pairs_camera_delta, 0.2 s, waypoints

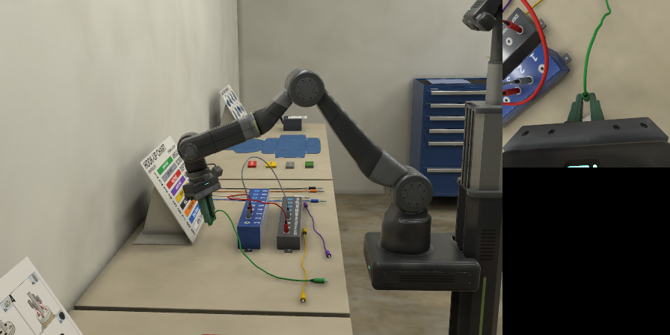R -124 150 1761, 23 95 20, -61 30 -73, 12. Base. Camera 1487, -2 -97 -25

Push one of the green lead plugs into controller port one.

position x=+47 y=-22 z=+34 rotation rx=-13.5 ry=-3.1 rz=-16.8 grip=-12 | base forward=+0 left=+0 turn_left=+0.0
